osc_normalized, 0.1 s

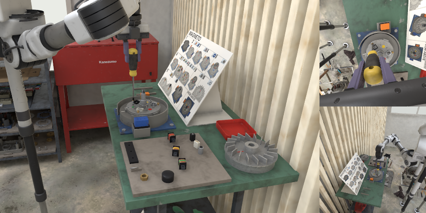R 546 161 212, 1 -2 -100, 94 35 0, 31. Base. Camera 636 -888 519, 1 90 -43, 100 0 2

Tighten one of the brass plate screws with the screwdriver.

[0.000, 0.001, 0.000, -0.010, -0.004, -0.351, 0.55, 0.000, 0.000, 0.000]
